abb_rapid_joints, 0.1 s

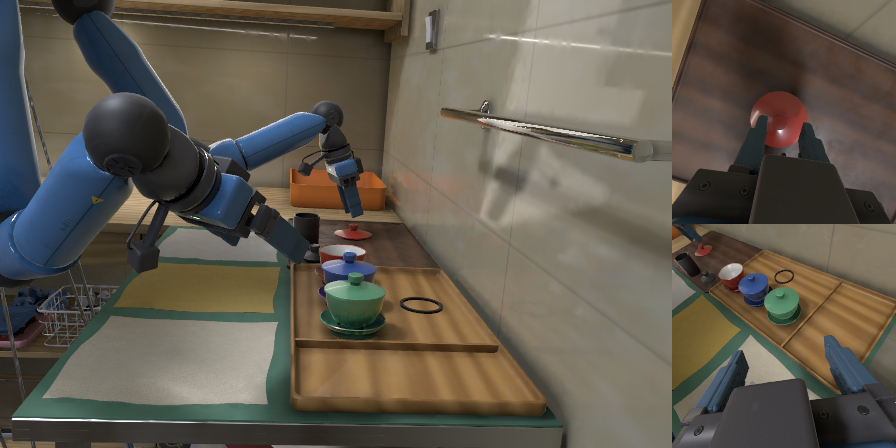R joints 45 8 120 63 -113 -59, 454 -333 975, 54 61 -57, 75 -66 0, 94. L joints 19 27 88 2 -95 -6, 631 393 874, 34 7 -94, 22 -98 0, 40. Torso joints 626. Base. Camera 484 -1059 1159, 7 97 -22, 100 -6 6
T_ROB_R: MoveAbsJ [45.2,7.9,120.3,63.0,-113.4,-58.9], vmax, fine, tool0;
T_ROB_R: g_MoveTo 94.0;
T_ROB_L: MoveAbsJ [18.6,27.1,87.7,2.1,-94.9,-5.6], vmax, fine, tool0;
T_ROB_L: g_MoveTo 40.0;
Set_torso [626.3];
Set_base [0.0,0.0,0.0];

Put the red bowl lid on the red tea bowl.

T_ROB_L: MoveAbsJ [19.1,26.8,84.9,2.2,-91.6,-6.2], vmax, fine, tool0;
T_ROB_L: g_MoveTo 38.6;
